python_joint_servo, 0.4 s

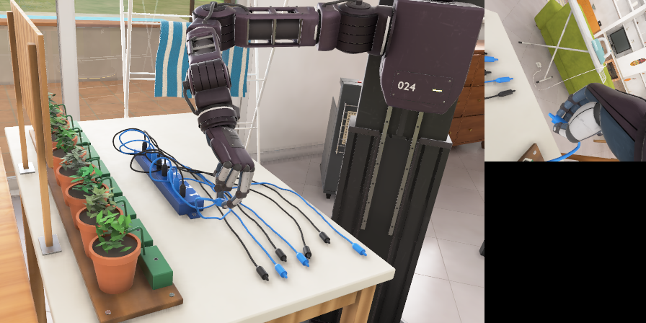R joints 78 74 -90 97 101 -42 -52, 508 -311 168, 25 -15 -96, 47 88 -1, 8, tips 14 28 104, 20 49 105, 5 48 105, -9 37 47, -18 35 43. Torso joints 687. Base. Camera 1164 -142 536, -89 -20 -40, -26 96 9
arm.servo_j([1.362, 1.285, -1.562, 1.689, 1.765, -0.740, -0.911])
arm.gripper.move(0.008)
arm.move_thumb(0.014, 0.028, 0.104)
arm.move_index(0.020, 0.049, 0.105)
arm.move_middle(0.005, 0.048, 0.105)
arm.move_ring(-0.009, 0.037, 0.047)
arm.move_little(-0.018, 0.035, 0.043)
torso.move(0.687)
base.move(0.000, 0.000, 0.000)

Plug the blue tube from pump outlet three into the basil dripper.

arm.servo_j([1.390, 1.365, -1.573, 1.887, 1.218, -0.641, -0.521])
arm.gripper.move(0.000)
arm.move_thumb(0.012, 0.041, 0.100)
arm.move_index(0.018, 0.044, 0.103)
arm.move_middle(0.005, 0.044, 0.103)
